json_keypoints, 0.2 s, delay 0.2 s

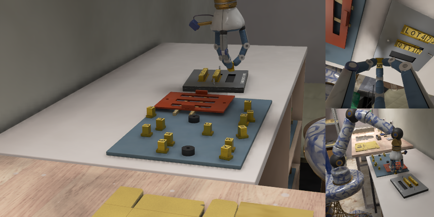R 448 -166 84, -9 -4 -100, -9 -100 5, 12, tips 0 -15 145, 12 7 146, -11 6 145. Base. Camera 165 1185 395, 32 -90 -31, -94 -33 -3
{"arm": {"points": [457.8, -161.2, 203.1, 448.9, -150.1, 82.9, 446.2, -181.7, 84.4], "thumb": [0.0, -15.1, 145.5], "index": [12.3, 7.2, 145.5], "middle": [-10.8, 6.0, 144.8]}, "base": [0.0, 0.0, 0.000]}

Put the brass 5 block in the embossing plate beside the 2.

{"arm": {"points": [484.0, -216.7, 203.0, 473.9, -217.4, 83.0, 484.3, -234.5, 83.9], "thumb": [0.0, -8.8, 142.6], "index": [3.8, 1.4, 140.5], "middle": [-4.0, 2.5, 141.0]}, "base": [0.0, 0.1, 0.000]}
